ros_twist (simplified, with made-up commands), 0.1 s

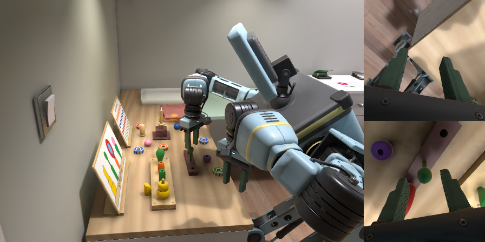R 426 -173 102, 0 0 -100, 69 72 0, 43. L 358 212 172, 0 1 -100, 62 -79 0, 44. Base. Camera 589 878 647, -10 -92 -39, -99 10 2

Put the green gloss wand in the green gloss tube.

right_twist: {linear: {x: -0.001, y: -0.002, z: -0.083}, angular: {x: 0.00, y: 0.00, z: 0.00}}
right_gripper: {position: 0.043}
left_twist: {linear: {x: 0.000, y: 0.000, z: 0.000}, angular: {x: 0.00, y: 0.00, z: 0.00}}
left_gripper: {position: 0.044}
cmd_vel: {linear: {x: 0.000, y: 0.000}, angular: {z: 0.00}}
